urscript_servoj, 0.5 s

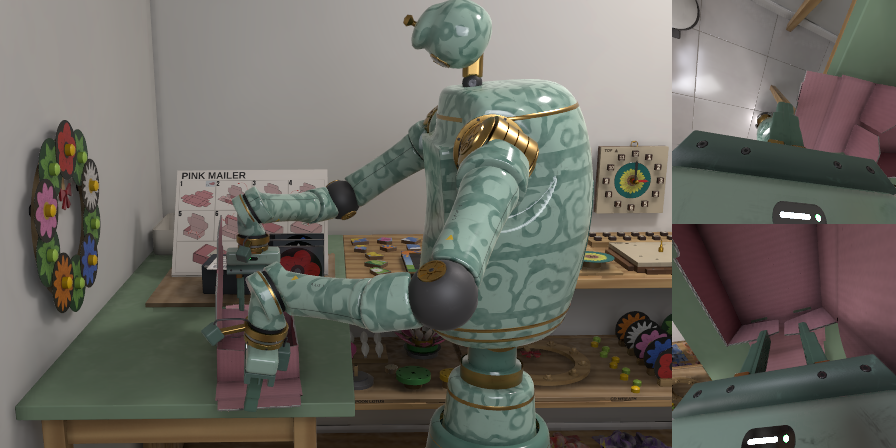R joints 57 19 -61 85 93 -121 0, 492 -94 74, 2 1 -100, 99 11 2, 40. L joints 40 57 -53 104 83 -81 69, 456 299 40, 21 -16 -97, 9 -98 18, 0. Torso joints 355. Base. Camera 315 1429 600, 0 -97 -22, -100 0 -1
servoj([1.0017, 0.3232, -1.0706, 1.4919, 1.6267, -2.1107, -0.0071]) # right
rq_move(162) # right
servoj([0.6903, 0.9951, -0.9251, 1.8183, 1.4421, -1.4192, 1.2017]) # left
rq_move(255) # left
set_torso([0.355])
set_base([0.000, 0.000, 0.0000])

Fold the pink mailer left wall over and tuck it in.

servoj([0.9905, 0.3111, -1.0684, 1.4518, 1.6153, -2.0924, -0.0415]) # right
rq_move(160) # right
servoj([0.6558, 0.9635, -0.9343, 1.7686, 1.3841, -1.3643, 1.1748]) # left
set_base([0.000, 0.000, -0.0003])
